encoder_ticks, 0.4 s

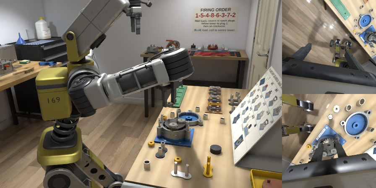R joints 111 22 -102 104 -72 82 -34, 394 -39 957, 1 1 -100, 93 37 1, 38. L joints -10 133 42 84 134 -115 24, 338 340 1230, 0 0 -100, 0 -100 0, 110. Torso joints 343. Base. Camera 54 -972 1366, 21 91 -35, 97 -24 -3
3316,2301,893,3226,1232,2982,1663,38,1937,3557,2524,3003,3571,738,2326,110,343,0,0,2048

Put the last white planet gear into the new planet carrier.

3308,2371,844,3308,1198,2942,1694,32,1937,3558,2525,3002,3571,737,2325,110,343,0,0,2048
